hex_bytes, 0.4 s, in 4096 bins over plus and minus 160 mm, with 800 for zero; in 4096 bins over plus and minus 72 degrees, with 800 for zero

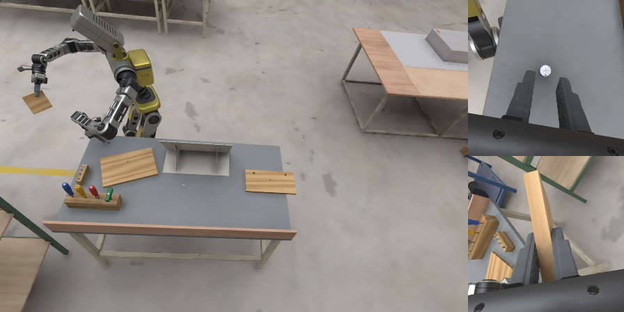R -1075 1155 1248, -4 63 -77, -68 55 49, 15. L -719 1396 1139, 50 87 -3, -1 -3 -100, 26. Base. Camera 1437, 8 79 60, 100 -10 0

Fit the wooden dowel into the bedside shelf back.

800800800800800800FD981288674682C7FC58DC43800800800
